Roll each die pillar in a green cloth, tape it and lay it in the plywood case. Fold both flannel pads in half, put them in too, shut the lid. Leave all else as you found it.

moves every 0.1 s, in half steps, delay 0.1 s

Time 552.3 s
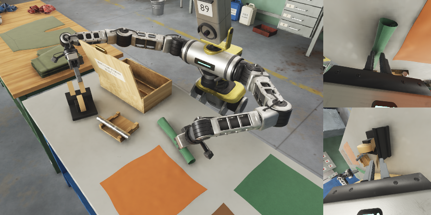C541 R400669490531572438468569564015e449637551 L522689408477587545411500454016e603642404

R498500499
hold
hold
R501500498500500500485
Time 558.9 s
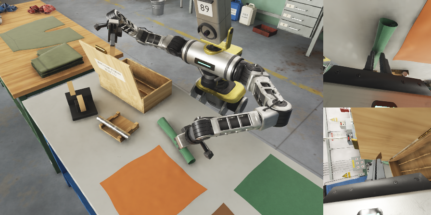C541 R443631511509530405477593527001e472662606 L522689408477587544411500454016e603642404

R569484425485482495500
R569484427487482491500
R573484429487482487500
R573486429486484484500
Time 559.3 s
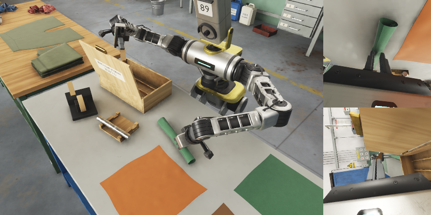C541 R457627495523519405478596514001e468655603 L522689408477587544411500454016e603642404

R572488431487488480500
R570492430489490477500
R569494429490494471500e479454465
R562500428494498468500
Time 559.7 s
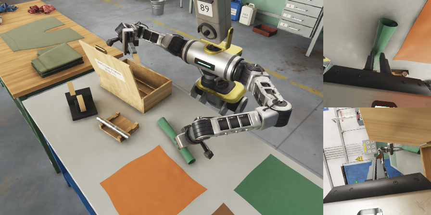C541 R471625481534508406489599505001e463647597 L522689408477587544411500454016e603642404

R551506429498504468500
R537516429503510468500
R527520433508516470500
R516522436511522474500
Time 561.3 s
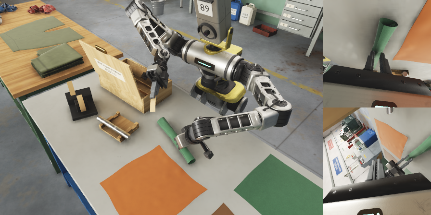C541 R493650433481536409543587526001e472598539 L522689408477587544411500454016e603642404

R538552490529518510500
R540550491528520512500
R538546490524522510500
R538540487522524511500
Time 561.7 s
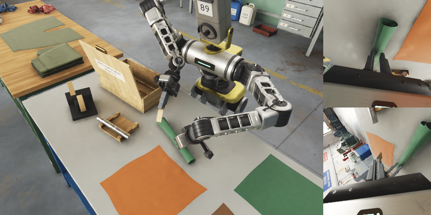C541 R501662430466552422541583537001e491590523 L522689408477587544411500454016e603642404

R537532485518528509500
R538528481515532505500e558528433
R542524483512532504500e536544431
R542522487510530503500e524552434
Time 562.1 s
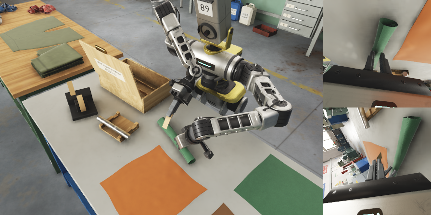C541 R509669427447559439544581539001e506593509 L522689408477587544411500454016e603642404

R538516492508524502500e518546446
R529512496506518501500e511536463
R514506498e504520482
hold
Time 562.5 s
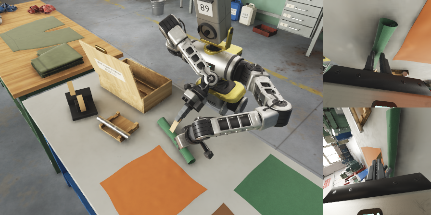C541 R517672425436561454550579536001e510603497 L522689408477587544411500454016e603642404

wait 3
R500500500
R498500499
hold
hold
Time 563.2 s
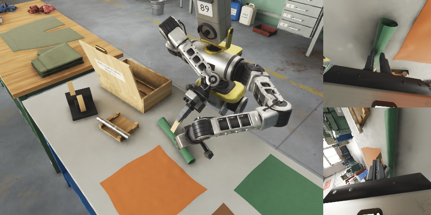C541 R517672425436561454550579535001e510603497 L522689408477587544411500454016e603642404

hold
R497510496500502500500
R496518496e491518487
R497526496501504498500e481530480
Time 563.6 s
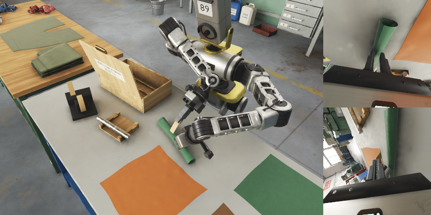C541 R517674425435561454550579535001e510604496 L522689408477587544411500454016e603642404

R497528496501506498500e479536479
R499524497e487530482
R500518500500502500500e490522488
R504512502e491518491
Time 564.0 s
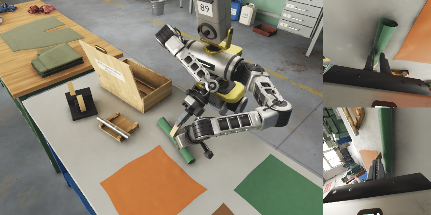C541 R516679424434562457552579534001e507610492 L522689408477587545411500454016e603642404

R505510503e491516491
R507510504e493514492
R507510504e495514493
R509510504e495516493
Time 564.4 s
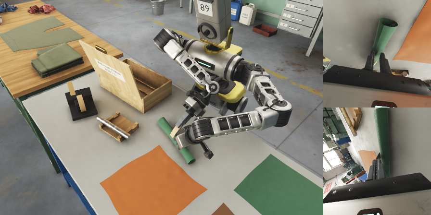C541 R518681425434562457552579533001e505614490 L522689408477587544411500454016e603642404

R509510504e495518493
R509512504e493518492
R507514504e495518491
R505514503e499514493
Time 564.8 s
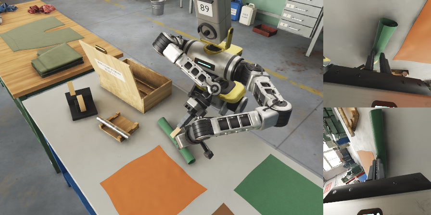C541 R519683426434562457552579533001e504618489 L522689408477587545411500454016e603642404

R505514503
R504514502
R502510501
R500506500
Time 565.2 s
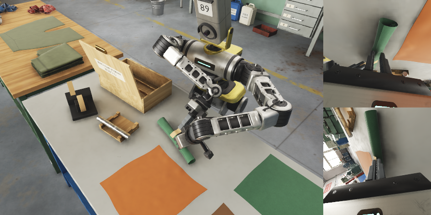C541 R521686427434562457552579533001e504620487 L522689408477587545411500454016e603642404

hold
hold
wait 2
R501504498
R501508498503500499500
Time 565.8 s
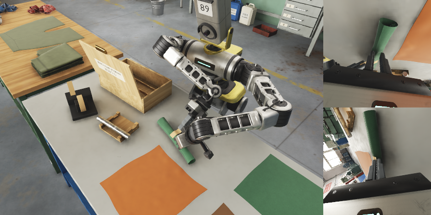C541 R521686427434562457552579533001e504620487 L522689408477587544411500454016e603642404

R500512500
R498512499502500496500
R498512499
R496512498e491516496
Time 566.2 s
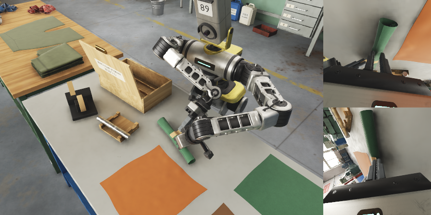C541 R521688427435563457552578535001e504621487 L522689408477587544411500454016e603642404

R495512497e487520496
R493510496e487520496
R494508495e490514497
R493506496
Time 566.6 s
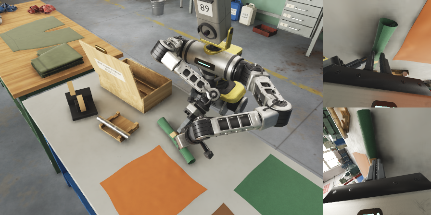C541 R520691426435563457553577535001e502625486 L522689408477587544411500454016e603642404

R493506496
R495504497
R495504497
R495504497
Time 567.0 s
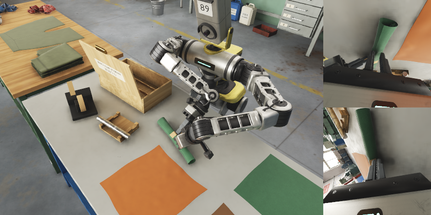C541 R518692425435563458553578534001e501626486 L522689408477587544411500454016e603642404

hold
hold
R498502499
hold
hold
R499502497
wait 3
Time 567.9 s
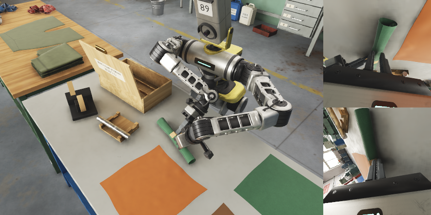C541 R518692425435563458553578534001e501626486 L522689408477587544411500454016e603642404

R498502499500500500510
R498500499500500500505
R500500500500500500506
R502498501
R504496502
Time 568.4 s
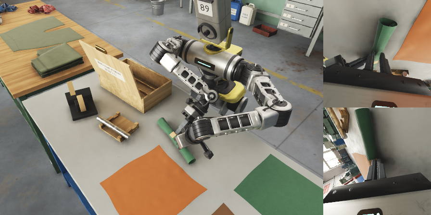C541 R518692425435563458553578534009e501626486 L522689408477587544411500454016e603642404

R505494503
R508490506
R515484510
R519480512500500500505
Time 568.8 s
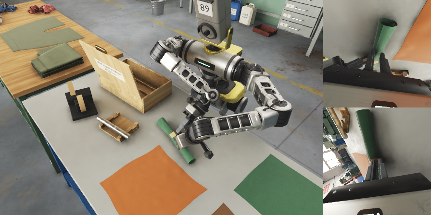C541 R519691426435563457553578534009e501626486 L522689408477587544411500454016e603642404

R519480512504500497500
R515478510505500494500
R513474509507500490500
R512474508508500488500
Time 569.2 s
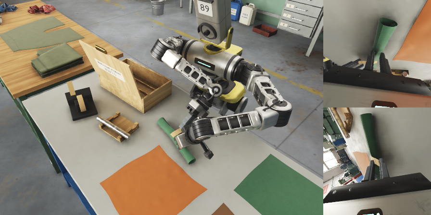C541 R523686428436565459554576536014e501623487 L522689408477587545411500454016e603642404

R511478505507500490500
R505484503505500494500
R502492501
hold
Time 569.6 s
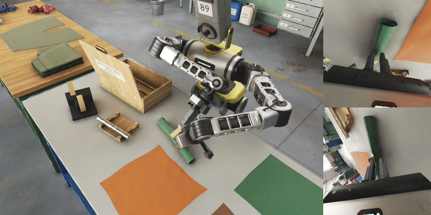C541 R525681430441572462560570540014e499621488 L522689408477587544411500454016e603642404

hold
hold
R498492495504502493500
R497484492506504487495
R493480488510506480500
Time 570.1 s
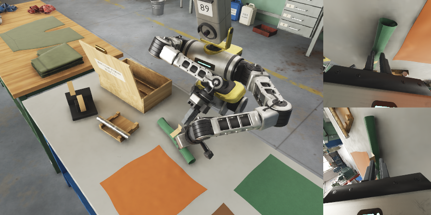C541 R525680430443573463561568540014e499621488 L522689408477587544411500454016e603642404

R490480484514508476500
R486488484514508476500
R481496484512504479500
R477504484510502480500
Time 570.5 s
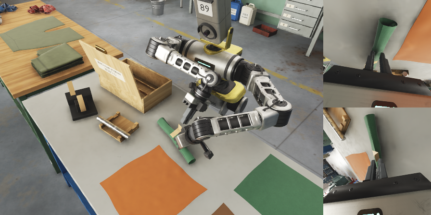C541 R523676427454584473573554542008e495623489 L522689408477587544411500454016e603642404

R474506485510500480492
R477508488512500481500e482512505
R484510492510500485500
R491516496504500491500
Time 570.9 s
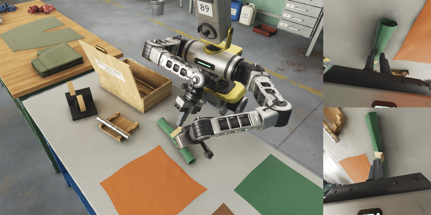C541 R518677424467592481580539545000e491626490 L522689408477587544411500454016e603642404

R493522496502500496500
R495526497
R498528499
R500526500
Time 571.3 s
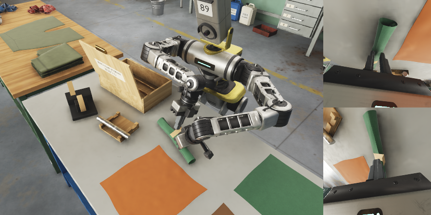C541 R516682423471594483582534546000e489629490 L522689408477587544411500454016e603642404

R500520500
R500516500
R502514501
R503510499
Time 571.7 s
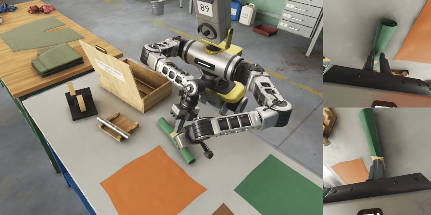C541 R516686423470594483582534546000e489631489 L522689408477587544411500454016e603642404

R503506499
hold
hold
hold
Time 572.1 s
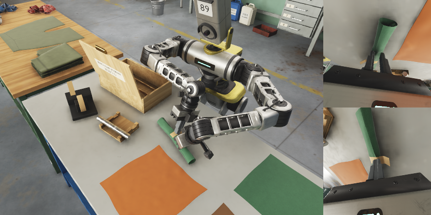C541 R517688423470594483582534546000e489632489 L522689408477587544411500454016e603642404

R500502500
R500506500
R502506501
R502506501
R502504501
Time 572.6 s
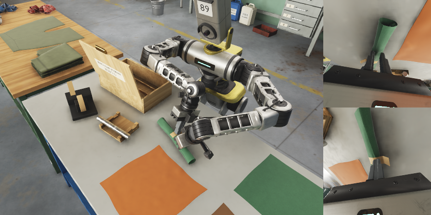C541 R517688423470594483582534546000e489632489 L522689408477587544411500454016e603642404

R500504500
R500504500
R498506499
hold
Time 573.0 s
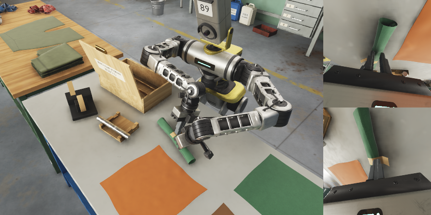C541 R517689424470594483582534546000e489633489 L522689408477587544411500454016e603642404

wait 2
R499504497
hold
R498504499
R498504499
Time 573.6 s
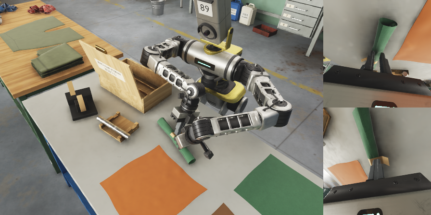C541 R517690423470594483582534546000e489633489 L522689408477587544411500454016e603642404

hold
R498506499
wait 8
L498502499
L497496496
L499486493
L503478490500500500503
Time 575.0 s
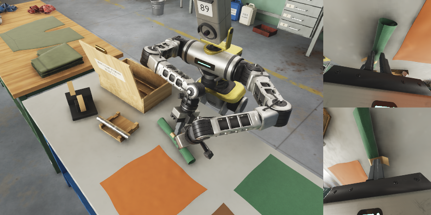C541 R517690423470594483582534546000e488633489 L522688407477587544411500454016e603642404

L506474487498498499500
L514474485496498498510
L537474471491494496500
L559474458485490490512
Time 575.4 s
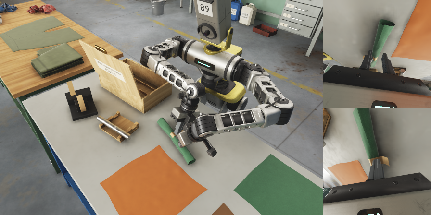C541 R517690423470594483582535546000e488633489 L523683405477587543412500453029e604639405

L579476450481488488500e556476508
L587482447481488488509e562478510
L589492450483490489500
L584500457486492488509
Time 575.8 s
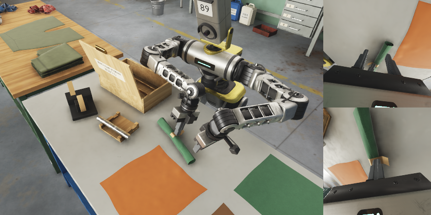C541 R517690423470594483582535546000e488633489 L541678393481594528417500445050e615635406

L582504460487494489500
L583504463487494489509
L587506465487494489500
L587506465487492489509
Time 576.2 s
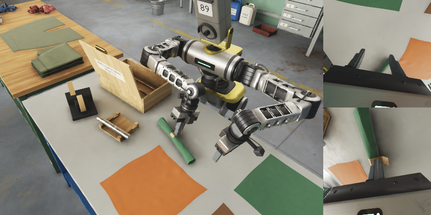C541 R517690423470594483582534546000e488633489 L560678385487598518419500441068e628636409

L588510467487492489500
L590510471486494488509
L591514474486494488500
L588516476487494489504
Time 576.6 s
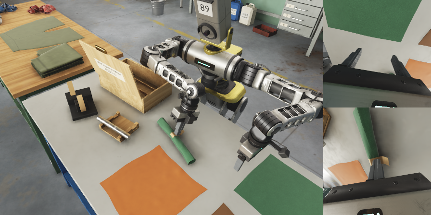C541 R517690423470594483582534546000e488633489 L579680378494600507423500437086e639640413

L574516481491494491500
L553512488493496492500
L528508494
hold
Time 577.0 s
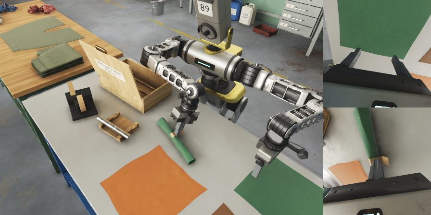C541 R517690423470594483582535546000e488633489 L593683375500600500425500434090e648644418

L500500500500500500500
hold
R500506500501500498500
R496504498504500491500
R491502496508500484500
